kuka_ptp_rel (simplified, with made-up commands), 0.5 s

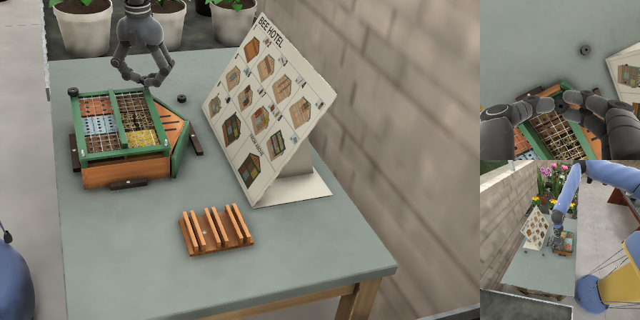R joints 96 44 -126 115 -59 -12 -164, 641 -273 103, 4 -2 -100, 78 -62 4, 11, tips 0 -19 158, 15 14 159, -15 15 159. Torso joints 907. Base. Camera 281 -1409 754, 40 69 -60, 89 -45 7

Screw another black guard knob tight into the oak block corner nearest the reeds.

PTP_REL {A1 -0.08, A2 0.09, A3 -0.03, A4 0.15, A5 0.02, A6 -0.16, A7 0.03}
GRIP(0.0)
SET_thumb({thumb_x 0.0, thumb_y -1.0, thumb_z 0.0})
SET_index({index_x 0.0, index_y 1.0, index_z 0.0})
